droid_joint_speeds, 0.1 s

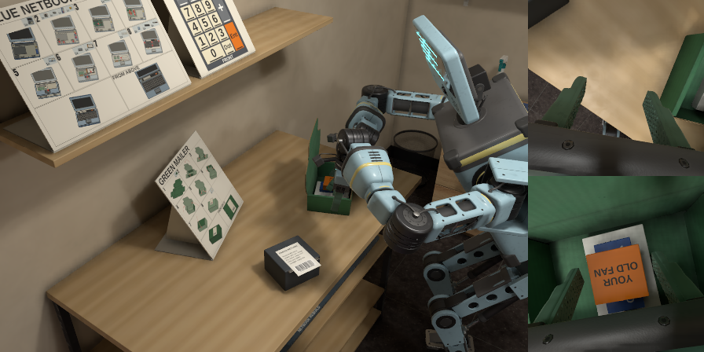R joints 123 19 -87 108 62 -94 91, 541 -35 61, 47 -4 -88, -8 -100 0, 78. L joints 129 42 -76 108 90 -101 65, 522 187 141, 18 0 -98, -3 -100 0, 65. Torso joints 298. Base. Camera 524 1472 1075, 14 -82 -55, -99 -15 -2

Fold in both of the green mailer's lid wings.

[0.16, -0.01, 0.19, 0.04, 0.22, -0.19, -0.02, 0.29, -0.20, 0.01, 0.28, -0.38, 0.30, 0.27, -1.56, 0.44, 0.000, 0.000, 0.000, 0.00]
